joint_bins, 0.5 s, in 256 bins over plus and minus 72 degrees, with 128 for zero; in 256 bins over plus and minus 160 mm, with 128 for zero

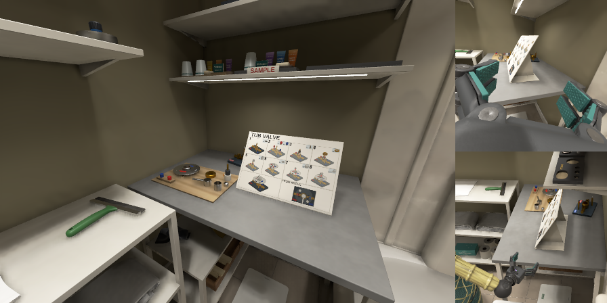R joints 139 32 8 85 61 -72 69, 866 -254 178, 23 97 -7, 95 -24 -21, 112. Torso joints 412. Base. Head 35 19. Camera 127 52 463, 78 54 -33, 57 -82 0

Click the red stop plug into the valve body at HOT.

128 128 128 128 128 128 128 255 146 128 128 128 128 128
